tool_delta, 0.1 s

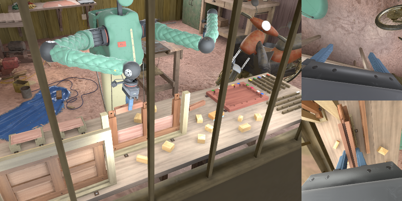R -119 754 1131, -11 99 -5, -44 0 90, 25. L 518 756 2231, 0 100 0, 86 0 51, 110. Base. Camera 1038, 0 54 84, 100 0 0

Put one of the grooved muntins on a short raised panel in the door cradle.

R499500508500499500475 L500500500500500500500 B500500500
